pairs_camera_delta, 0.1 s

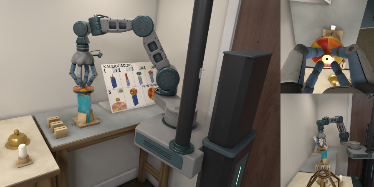R -290 -58 1066, -7 95 31, -7 31 -95, 35, tips 0 -27 157, 27 0 157, 0 27 157, -26 0 157. Base. Camera 518, 7 -95 -32

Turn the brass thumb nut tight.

position x=-1 y=+0 z=+0 rotation rx=+2.3 ry=-28.1 rz=-9.3 grip=+1 thumb thumb_x=+0 thumb_y=+0 thumb_z=+0 index index_x=+0 index_y=+0 index_z=+0 middle middle_x=+0 middle_y=+0 middle_z=+0 ring ring_x=+0 ring_y=+0 ring_z=+0
